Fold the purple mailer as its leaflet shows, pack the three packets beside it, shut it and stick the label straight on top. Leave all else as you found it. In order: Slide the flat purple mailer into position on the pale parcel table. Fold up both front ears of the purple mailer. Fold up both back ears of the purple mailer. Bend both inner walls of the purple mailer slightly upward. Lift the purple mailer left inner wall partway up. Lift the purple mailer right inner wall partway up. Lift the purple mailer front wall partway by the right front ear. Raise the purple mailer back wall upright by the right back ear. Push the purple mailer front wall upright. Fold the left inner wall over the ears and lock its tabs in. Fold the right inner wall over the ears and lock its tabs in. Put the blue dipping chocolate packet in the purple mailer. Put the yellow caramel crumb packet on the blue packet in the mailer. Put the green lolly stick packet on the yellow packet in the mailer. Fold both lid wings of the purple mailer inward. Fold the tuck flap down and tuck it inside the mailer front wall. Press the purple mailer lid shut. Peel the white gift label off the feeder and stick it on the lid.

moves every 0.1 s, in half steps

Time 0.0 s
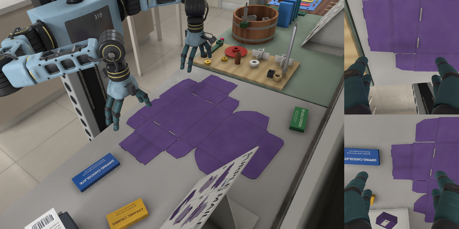C543 R455630396500600500568500573112t519434631i519566631m481566631r481434631e380586391 L512640480500600500432500427112t519566631i519434631m481434631r481566631e511596556

R498498500 L498498500
R498494500 L498494502
R498480502e502482500 L498480502e500482498
R498460502e502462500 L498460502e500462498
R498444502e502446500 L498444500e500444496
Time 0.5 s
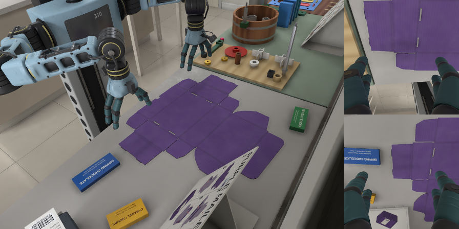C543 R455628396500600500568500573112t519434631i519566631m481566631r481434631e380584391 L512638480500600500432500427112t519566631i519434631m481434631r481566631e511594556

R496438502e502440500 L498438500e500438496
R498444500e502444500 L498444500e500442496
R498460500e502458500 L498458500e498458498
hold
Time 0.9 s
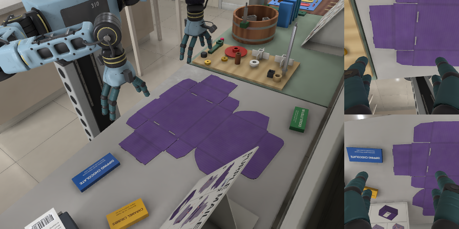C543 R455619396500600500568500573112t519434631i519566631m481566631r481434631e380575391 L512629480500600500432500427112t519566631i519434631m481434631r481566631e511585556

hold
hold
L498498502
hold
hold
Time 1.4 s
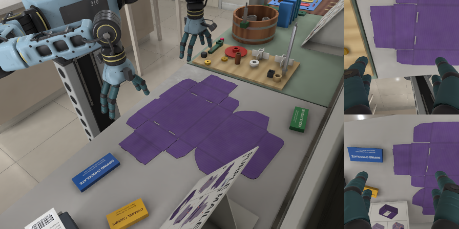C543 R455618396500600500568500573112t519434631i519566631m481566631r481434631e380574391 L512628480500600500432500427112t519566631i519434631m481434631r481566631e511584556

B503498502
B513493509
B526486517
B537480524
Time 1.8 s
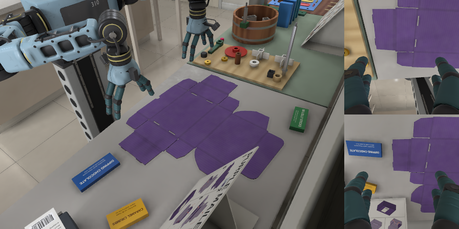C543 R461617391500600500566500575112t519434631i519566631m481566631r481434631e385574386 L515627478500600500434500425112t519566631i519434631m481434631r481566631e512584553

B542477526
B540479525
B531484520
B517491511
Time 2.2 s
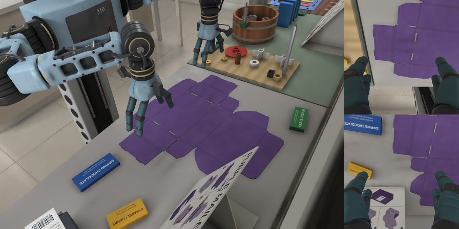C543 R476619378500600501561500579112t519434631i519566631m481566631r481434631e399574368 L524628468500600501439500421112t519566631i519434631m481434631r481566631e514584545

hold
hold
hold
hold
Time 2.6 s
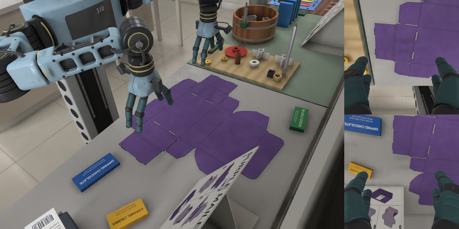C543 R475617380500600500561500579112t519434631i519566631m481566631r481434631e400574367 L523627470500600500439500421112t519566631i519434631m481434631r481566631e515584545

hold
hold
hold
hold
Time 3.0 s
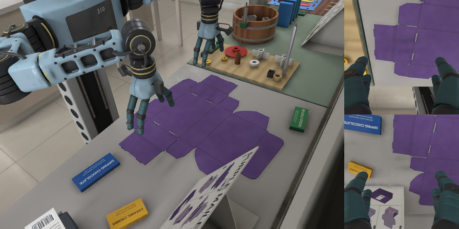C543 R475618379500600500561500579112t519434631i519566631m481566631r481434631e400574367 L524628469500600500439500421112t519566631i519434631m481434631r481566631e515584544

hold
hold
R498506504t500501500i500499500m500499500r500501500 L498504500t500499500i500501500m500501500r500499500
R496540528500504500500t500503501i500495502m500495502r500505502 L498528502500504500500t500497501i500505502m500505502r500495502
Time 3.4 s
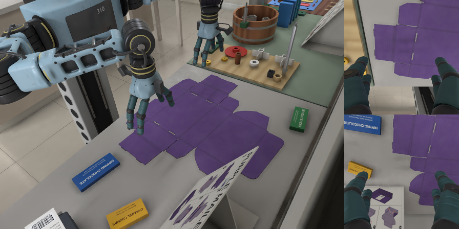C543 R475618379500600500561500579112t519435631i519565631m481565631r481435631e400574367 L524628469500600500439500421112t519565631i519435631m481435631r481565631e515584544

R494580558500506500500t500510503i500485504m500485504r500515504 L496556504500506500500t500490503i500515504m500515504r500485504
R493620586500510500500t500503501i500495502m500495502r500505502 L496586504500510500500t500496501i500505502m500505502r500495502
R491642602500510500500t500508502i500488503m500488503r500512503e522554504 L496604504500510500500t500492502i500512503m500512503r500488503
R491650602502510498500t500495498i500507497m500507497r500493497e526556506 L496610504500510500500t500505498i500493497m500493497r500507497
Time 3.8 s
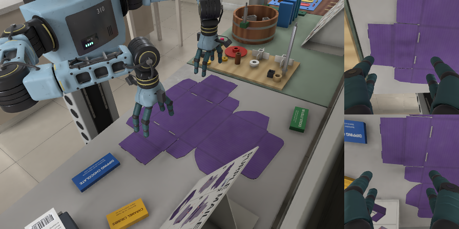C543 R475637392499600499565501576096t519442634i519554635m481554635r481446635e402580367 L523641469499600501436500424096t519557633i519445635m481445635r481555635e514588545

R491648592502510498500 L496612504498510498500
R491634568502508498500 L496604504498510498500
R492616542502506500500 L496598504
R494596520 L496586502
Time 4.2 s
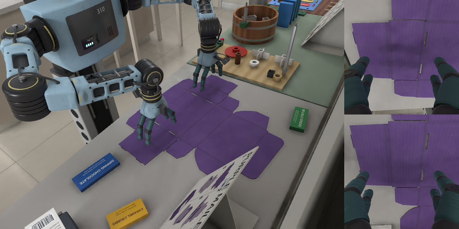C543 R474658402500600500568500573111t519436631i519563631m481563631r481437631e406589369 L523658470500600500432500427111t519564631i519436631m481436631r481564631e514593545

R498580508 L496576500500502500500e500520490
R498562502500502498500 L496560500
R498546502 L496546500
R496530500 L498528502
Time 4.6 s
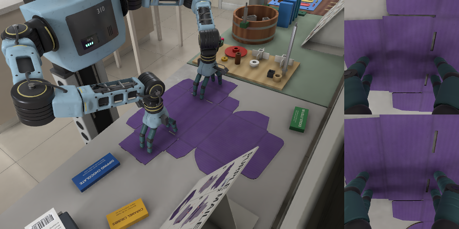C543 R474667403500600500569500573112t519436631i519564631m481564631r481436631e407594370 L523667470500600500431500427112t519564631i519436631m481436631r481564631e514596544

R498516500 L498516500
R500508496500498500500 L498508498
R502508490500496500500 L498506494500496500500
R506508476500494500500 L500506484500494500500
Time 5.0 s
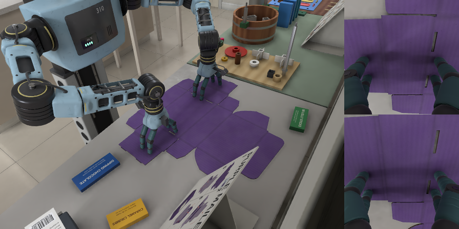C543 R474669403500600500568500573112t519436631i519564631m481564631r481436631e407595370 L523669469500600500432500427112t519564631i519435631m481435631r481564631e514597543

R512506464500492500500 L500506474500492500500
R516506450500492500500t500501500 L500506464500492500500
R520506442500490500500 L498506458500492500500i500501501m500501501
R522506438500490500500 L498506454500492500500
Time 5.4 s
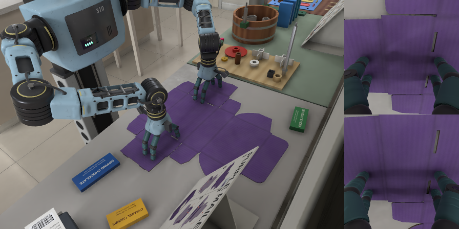C543 R476669396500600500565500576112t519436631i519564631m481564631r481436631e407595370 L523669465500600500435500424112t518564631i519435631m481435631r481564631e515598539

R521506436500490500500 L498506454500490500500
R520506440500492500500 L498506456500490500500m500502501
R518506448500492500500e510498504 L498506462500492500500i500502501
R512506464r500499500 L498506474
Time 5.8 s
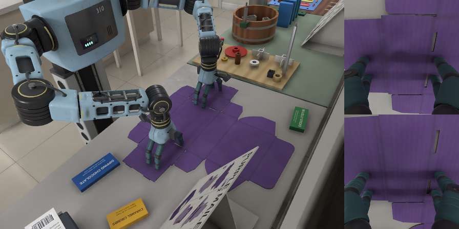C543 R480669386500600500561500579112t519436631i519564631m481564631r481436631e408595370 L523669458500600500439500421112t519564631i519435631m481435631r481564631e515599533

hold
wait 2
Rm500500501 Lm500502501
Rt499500501i500499501 Li500502500
R498496498t500513500i500487500m500488500r500512500 L498498500t500488500i500512500m500512500r500488500
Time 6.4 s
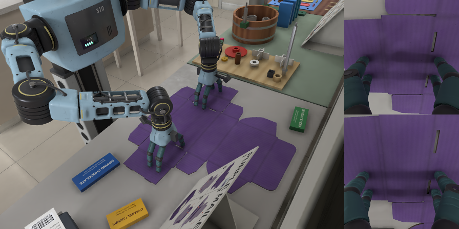C543 R481668385500600500561500580112t519436631i519564631m481564631r481436631e408594370 L523669456500600500439500421112t519564631i519436631m481435631r481564631e516599531

R498478498t500512500 L500482500
R490452502512500492500t500512500i500488500r500512500 L498460502t500488500i500513500m500512500r500487500
R474422508530500478500t500511500i500488500m500489500r500512500 L494434508t500488500i500512500m500512500r500488500
R446406520548500464500t500512500i500488500m500488500r500511500 L482412522t500488500i500512500m500511500r500488500e502464528
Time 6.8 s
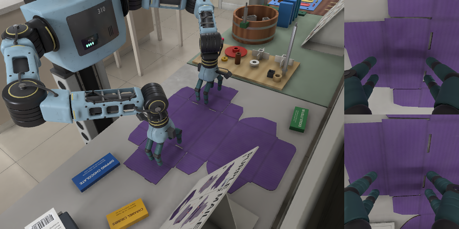C543 R479661385506599508560490579080t519452631i519549631m481550631r481451631e404593368 L523663457500600500439500421081t519547631i519451631m481450631r481549631e516598532

R418406531562500454500t500511500i500488500m500488500r500512500 L468394538t500488500i500512500m500512500r500488500e500456540
R394418539566500449500t500511500i500488500m500489500r500511500 L462388550t500488500i500512500m500512500r500488500
R378434549566500449500t500512500i500488500m500488500r500511500 L460392556t500488500i500512500m500512500r500488500
R370452553564500451500t500512500i500488500m500488500r500512500 L466414550t500488500i500512500m500512500r500488500
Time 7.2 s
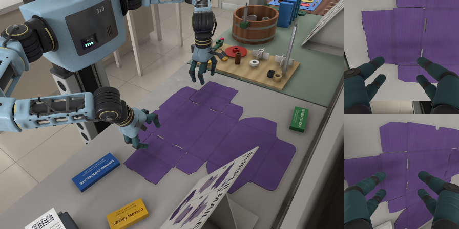C543 R464649392531586540552449568051t519467631i519535631m481536631r481464631e375593363 L517645464501600499439500421051t519532631i519465631m481464631r481535631e515591540

R372464555562500454500t500512500i500488500m500488500r500512500 L478446534t500488500i500512500m500512500r500488500
R396474545552500462500t500512500i500488500m500488500r500512500 Lt500488500i500512500m500512500r500488500
R436484527534500476500t500506500i500489500m500488500r500512500 Lt500494500i500512500m500512500r500489500
R470492512t500505500i500494500m500494500r500506500 Lt500496500i500506500m500506500r500495500
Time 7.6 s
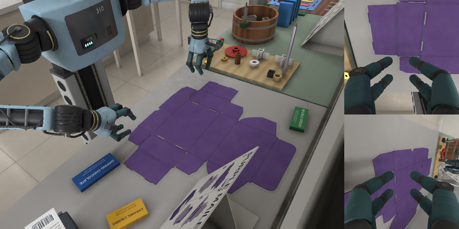C543 R449645399546567559540426553027t519479631i519523631m481524631r481476631e350591368 L515641467500600500439500421027t519520631i519477631m481476631r481523631e515589544

Ri500495500m500494500r500505500 L500500500t500498500i500505500m500506500r500495500
Rt500512496i500485494m500485494r500515494 Lt500493498i500509497m500509497r500491497
Rt500502499i500498499m500498499r500502499 Lt500484493i500523490m500523490r500477490
Rt500498501i500502501m500501501r500499501 Lt500501500i500500501m500501500r500500501
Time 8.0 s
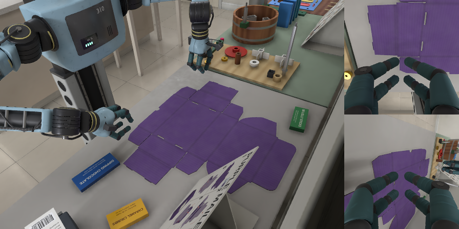C543 R448644400547564561539423551009t519487629i519512629m481513629r481487629e348591369 L515641467500600500439500421007t519512629i519488628m481488629r481511628e515589544

Rr500495502 Li500493503r500507503
R498498502 Li500489504m500490504
Rt500499500 L498498504
hold
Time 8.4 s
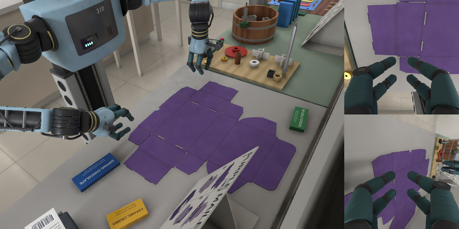C543 R448644400546564561539423551020t519482631i519518631m481518631r481482631e348591369 L515641467500600500439500421019t519518631i519482631m481483631r481518631e515589544

hold
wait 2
R498500502 L500500500
L502502498498498500500
L508504490490494498500
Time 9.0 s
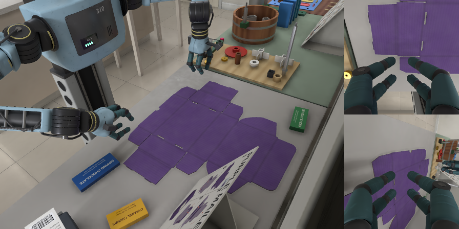C543 R448644400546564561539423551020t519482631i519518631m481518631r481482631e348591369 L515641467500600500439500421020t519518631i519482631m481482631r481518631e515589544

L518510480480490494500
L530512466468484490500
L544514454456480486500
L558508446442476482500
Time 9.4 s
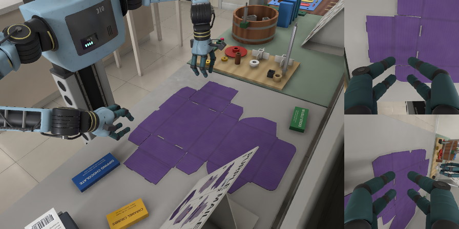C543 R448644400546564561539423551020t519482631i519518631m481518631r481482631e348591369 L519643462504599486445491417020t519518631i519482631m481482631r481518631e514590546

L572500439430474479500
L580484439420474475500
L584466443414478471500
L580444451408486467500
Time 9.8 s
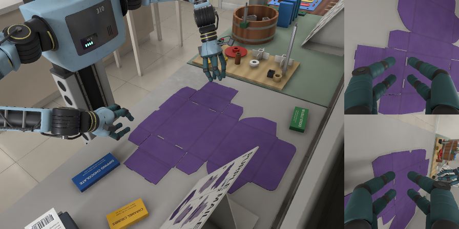C543 R448644400546564561539423551020t519482631i519518631m481518631r481482631e348591369 L530642453517588456453468418020t519518631i519482631m481482631r481518631e510592554

L570420463406502455500
L556394470415534423500
L532376474437568376500
L492376480459592336500
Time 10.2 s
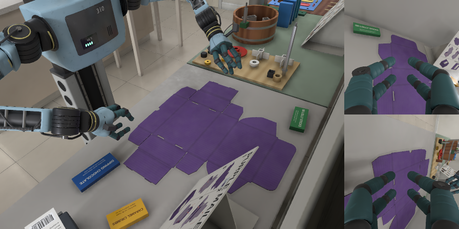C543 R448644400546564561539423551020t519482631i519518631m481518631r481482631e348591369 L543626444534544417430453446020t519518631i519482631m481482631r481518631e505592564

L446400490479604314500
L406440511490610306500
L380488533503612312500
R498498502 L372536559511612322500
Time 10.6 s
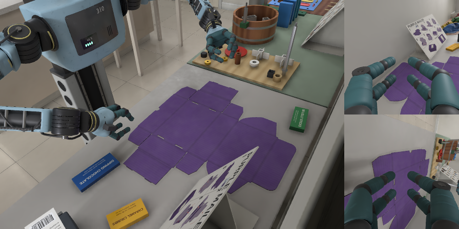C543 R448644400546564561539423551020t519482631i519518631m481518631r481482631e348591369 L532613444507512401409542498020t519518631i519482631m481482631r481518631e501590569

L379578581517610340500
L397604601523608360500
L421616615527602380500
L445614620531592402500
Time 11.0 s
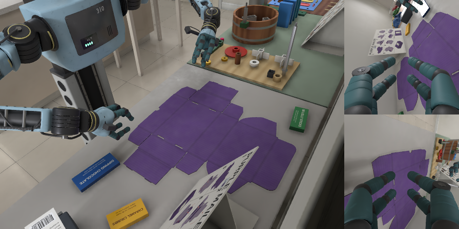C543 R448644400546564561539423551020t519482631i519518631m481518631r481482631e348591369 L513626457468533411479589540020t519518631i519482631m481482631r481518631e498588573

L463602616531580422500
L477584602528566440500
L487562580524550458500
L494540554516534474500
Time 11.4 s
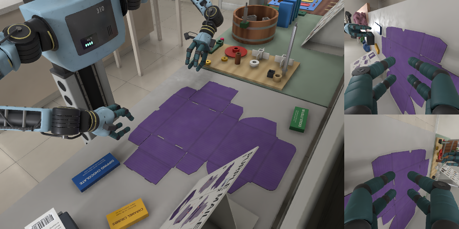C543 R448644400546564561539423551020t519482631i519518631m481518631r481482631e348591369 L508640473456557431527582550020t519518631i519482631m481482631r481518631e496587575

L498520530
hold
hold
hold
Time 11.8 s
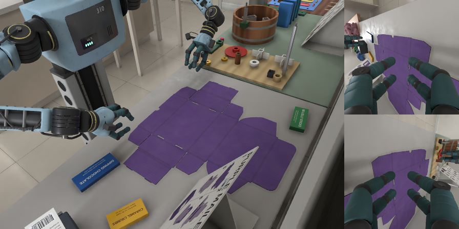C543 R448644400546564561539423551020t519482631i519518631m481518631r481482631e348591369 L508644478453564439539577551020t519518631i519482631m481482631r481518631e496587575

R498504500 L498504502
R498530500502500498500 L498530502498500502500
R498560500506500496500 L498558502496500504500
R498582498506500494500 L496580500494500504500
